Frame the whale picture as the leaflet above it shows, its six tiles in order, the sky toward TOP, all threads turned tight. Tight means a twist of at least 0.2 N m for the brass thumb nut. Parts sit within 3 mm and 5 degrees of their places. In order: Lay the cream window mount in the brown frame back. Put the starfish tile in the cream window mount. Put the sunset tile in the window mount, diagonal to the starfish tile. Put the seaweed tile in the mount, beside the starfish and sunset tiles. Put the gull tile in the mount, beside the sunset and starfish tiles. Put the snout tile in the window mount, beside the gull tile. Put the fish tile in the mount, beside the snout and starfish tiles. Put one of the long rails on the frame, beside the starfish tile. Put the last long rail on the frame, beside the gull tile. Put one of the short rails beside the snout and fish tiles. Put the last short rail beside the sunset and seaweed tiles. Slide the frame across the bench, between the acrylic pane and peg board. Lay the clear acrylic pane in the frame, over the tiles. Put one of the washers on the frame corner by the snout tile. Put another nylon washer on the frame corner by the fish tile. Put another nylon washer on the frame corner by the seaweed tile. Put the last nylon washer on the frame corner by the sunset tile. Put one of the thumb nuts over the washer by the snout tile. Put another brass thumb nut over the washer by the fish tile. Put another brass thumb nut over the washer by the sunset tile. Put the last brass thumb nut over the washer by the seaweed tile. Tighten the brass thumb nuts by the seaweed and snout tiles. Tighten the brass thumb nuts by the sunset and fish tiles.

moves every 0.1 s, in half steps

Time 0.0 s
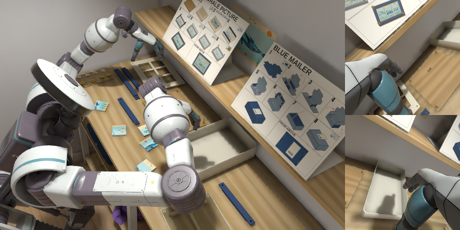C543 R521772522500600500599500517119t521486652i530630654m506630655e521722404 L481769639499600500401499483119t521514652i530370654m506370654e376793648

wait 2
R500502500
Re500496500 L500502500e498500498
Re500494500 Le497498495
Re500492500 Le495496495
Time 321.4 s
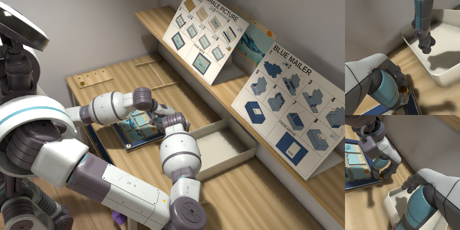C543 R522804528500600500540500591110t522493653i534623655m509623655e521740388 L508822565499600500415499448014t521459653i534424655m509425654e377803552

L502504502
hold
L500500502
L496500501
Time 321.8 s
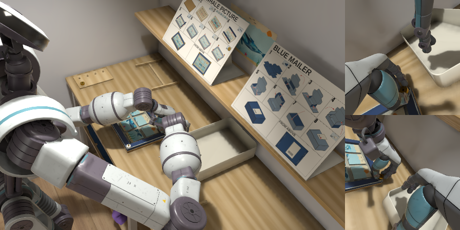C543 R522804528500600500540500591110t522493653i534623655m509623655e521740388 L508823565499600500414499448015t522459653i534423654m509425654e377803552

L494500499
L497500495
L501502494
L505502497t501491497i498508498m500503499
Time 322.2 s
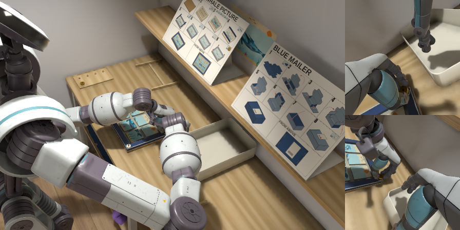C543 R522804528500600500540500591110t522493653i534623655m509623655e521740388 L508823565499600500415499448015t522459653i534423655m509425654e377803552

Lt501489497
L502500502i498509498
L500500502i499508498m500504499
L498500500
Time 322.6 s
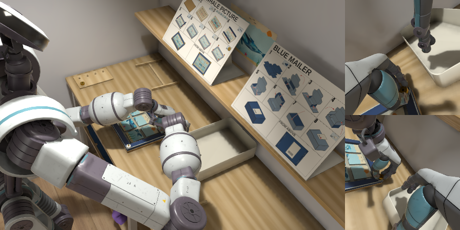C543 R522804528500600500540500591110t522493653i534623655m509623655e521740388 L508823565499600500414499448014t522459653i534424655m509425654e377803552

hold
hold
L500502500t501491498m500503499
L500504500500508500500i498507498
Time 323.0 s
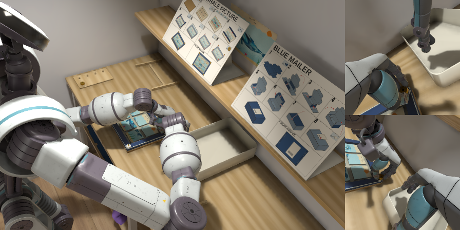C543 R522804528500600500540500591110t522493653i534623655m509623655e521740388 L508823565499600500414499448014t522459653i534424655m509425654e377803552

L498504502500544500500
L497502504500584500500t501492498i498506498m500502499
L497502508500602500500t502493498
L496502510498604502500t501494498i499505498
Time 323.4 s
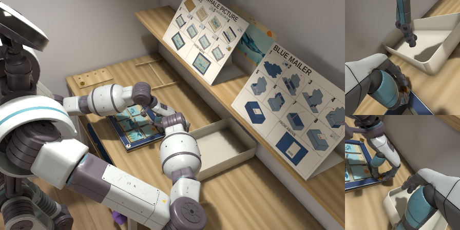C543 R522804528500600500540500591110t522493653i534623655m509623655e521740388 L508824565499600502400499496015t522459653i533423655m509425654e373795569

L498502510496604501500i499506498
L500502510496602501500t499493498i499509498m500503499e538438574
L500502512496600501500t499491498i498510498m500504499e559448549
L500502510498602502500i498510497
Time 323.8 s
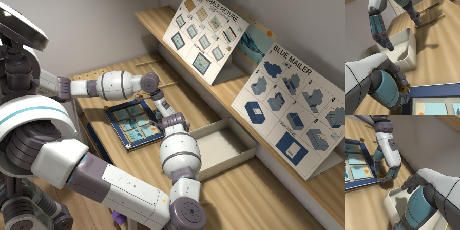C543 R522804528500600500540500591110t522493653i534623655m509623655e521740388 L508824566500600501424499565014t523458653i534422655m509424654e380782585

L502502511498604502500
L505502509498610502500t500492498i499508498
L507502509500600502500t500495499i499505499m500503499
L505502505500560502500t500499500i500501500m500501500
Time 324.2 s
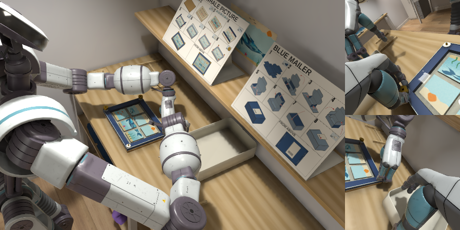C543 R522804528500600500540500591110t522493653i534623655m509623655e521740388 L509824567501600500489500599014t523458653i534422655m509424654e400772589

Lt500501500i499500500m500499500
L499502504t499501500
Li499500500m500498500
Lt499501500i500500499
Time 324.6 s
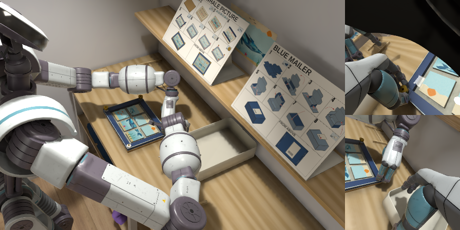C543 R522804528500600500540500592110t522493653i534623655m509623655e521740388 L509824567500600499498501600018t522459653i534420656m509423655e404770588

Lt500504500i500497499m500496500
Lt500508500i500494499m500492500
Lt500508500i500493499m500491499
Li500496500m500494500
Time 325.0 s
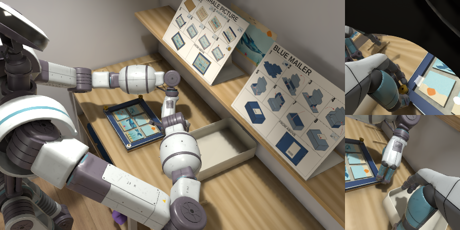C543 R522804528500600500540500592110t522493653i534623655m509623655e521740388 L509824567500600500498500600030t522466653i534415654m509416654e404770589

Li500500501m500499500
Li500502500
L500498500t500502500i500501500m501500500
L500492500m500499500
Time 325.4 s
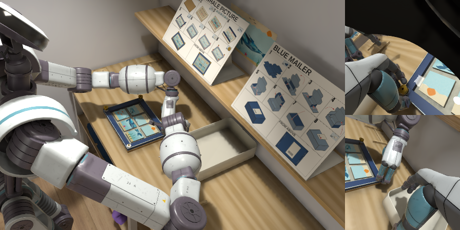C543 R522804528500600500540500591110t522493653i534623655m509623655e521740388 L509824567500600500498500600034t522469653i534415655m509414654e404770589

L500484500i500499500m500499500
L500470500
L498462500t500501500
L498460500
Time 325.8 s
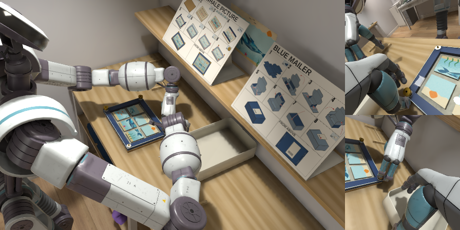C543 R522804528500600500540500592110t522493653i534623655m509623655e521740388 L509818567500600500498500600036t522470653i534414655m509413654e404769590

L500470500
L502484500
hold
hold
hold
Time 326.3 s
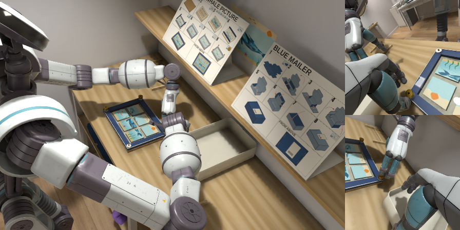C543 R522804528500600500540500591110t522493653i534623655m509623655e521740388 L509814567500600500498500600036t522470653i534414655m509413654e404768591

R508496487 L484500509500492500500t500501500i500499500m500499500
R519494471 L465502524500482500500
R531496451 L440504544500470500500
R535500441 L421504559500458500500
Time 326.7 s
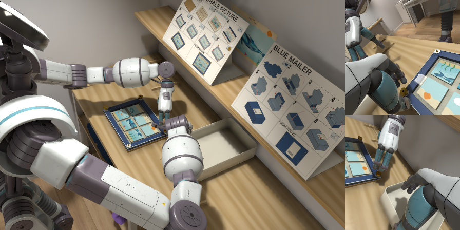C543 R526803523500600500540500592110t522493653i534623655m509623655e520738382 L503814572499600500485500599038t521471653i534413655m509413654e394770594

R532504447 L406508571500448500500
R523506463e496480467 L400508576498446500500
R514504480e498486486 L397510578498444500500
L397510578500444500500
